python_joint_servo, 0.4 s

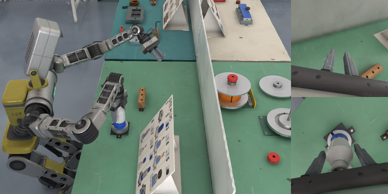R joints 109 36 -88 100 -73 100 -81, 423 -131 104, 0 0 -100, 55 83 0, 75. L joints 84 32 -42 55 -95 74 -31, 680 212 180, 57 -59 -57, -72 -70 0, 23. Torso joints 241. Base. Camera 442 -1343 1214, 7 76 -64, 99 -11 -2
right.servo_j([1.901, 0.627, -1.538, 1.742, -1.267, 1.742, -1.409])
right.gripper.move(0.075)
left.servo_j([1.461, 0.553, -0.737, 0.958, -1.654, 1.284, -0.533])
left.gripper.move(0.023)
torso.move(0.241)
base.move(0.000, 0.000, 0.000)

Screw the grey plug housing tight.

right.servo_j([1.892, 0.623, -1.529, 1.738, -1.272, 1.750, -1.508])
right.gripper.move(0.058)
base.move(0.000, 0.000, 0.001)
